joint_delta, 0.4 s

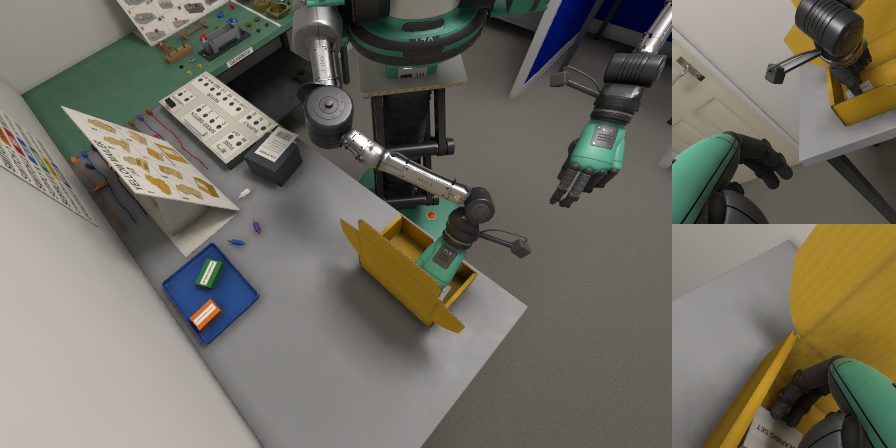R joints 80 5 -97 64 43 -88 111, 584 -13 829, 2 -1 -100, 72 -69 2, 32, tips 15 20 124, 24 66 124, 5 69 124, -10 43 56, -22 41 51. L joints 36 90 -39 132 67 -40 23, 437 242 967, 14 -6 -99, -88 46 -15, 60, tips 15 -9 124, 24 -84 125, 6 -84 125, -10 -40 66, -22 -39 60. Torso joints 267. Base. Camera 811 -163 1559, -49 -9 -87, 3 99 -12

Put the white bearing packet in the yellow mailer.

R490496498483506513493513t500495499i501511501m501510501r500498502l500500502 L502494502496503495495499t500500500i500500500m500500500r500500500l500500500 T499 B500500500
